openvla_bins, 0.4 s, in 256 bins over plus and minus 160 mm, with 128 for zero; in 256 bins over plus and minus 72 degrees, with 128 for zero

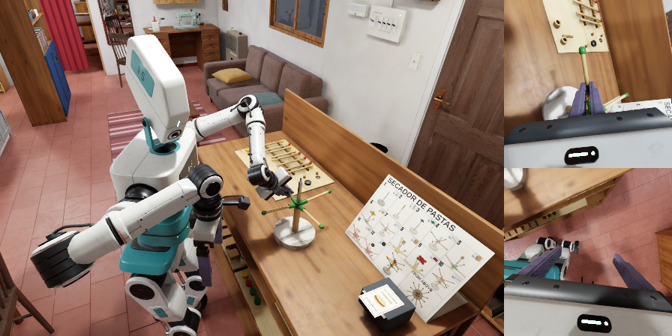R -104 243 816, -1 83 56, -10 56 -82, 128. L 148 98 1233, 49 29 82, 72 -66 -20, 9. Base. Camera 949, 1 -83 -56

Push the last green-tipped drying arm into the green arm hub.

128 128 128 128 128 128 255 130 131 124 128 127 128 0 128 128 128
